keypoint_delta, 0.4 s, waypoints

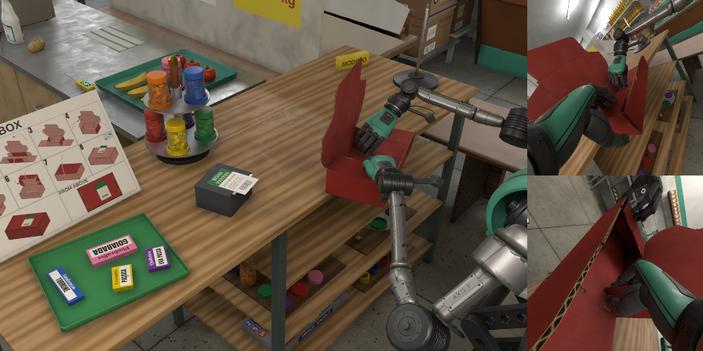R 307 911 1410, -44 89 8, -44 -14 -89, 0, tips 17 33 123, 21 48 125, 4 43 123, -12 44 120, -28 49 109. L 300 852 1166, 0 90 44, 1 44 -90, 68, tips 15 -5 124, 21 -88 125, 4 -88 126, -13 -88 121, -27 -90 109. Base. Camera 1820, 0 58 82, 100 1 0

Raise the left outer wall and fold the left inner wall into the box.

R499514503500500495500499495t499510498i500493497m500499500r499501501l500500500 L490503508503499500511505493t500500500i500500500m501502500r500500500l500499500 B500500500
